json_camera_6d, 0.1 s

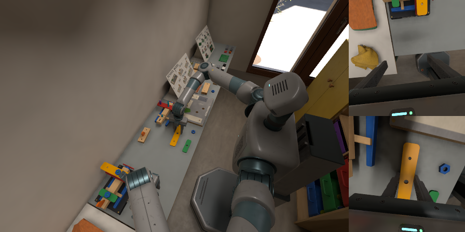R 29 119 1261, 1 65 76, 94 26 -23, 44. L -102 365 682, 1 65 76, 36 -71 60, 128. Base. Camera 1052, 0 -65 -76
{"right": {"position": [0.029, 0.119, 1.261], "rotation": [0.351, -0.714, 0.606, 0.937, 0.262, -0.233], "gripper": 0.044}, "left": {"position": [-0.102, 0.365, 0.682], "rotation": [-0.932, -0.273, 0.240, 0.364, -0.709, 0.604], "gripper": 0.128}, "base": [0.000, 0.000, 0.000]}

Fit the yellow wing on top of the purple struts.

{"right": {"position": [0.027, 0.103, 1.249], "rotation": [0.431, -0.685, 0.588, 0.902, 0.329, -0.278], "gripper": 0.034}, "left": {"position": [-0.102, 0.365, 0.682], "rotation": [-0.932, -0.274, 0.239, 0.364, -0.709, 0.605], "gripper": 0.128}, "base": [0.000, 0.000, 0.000]}
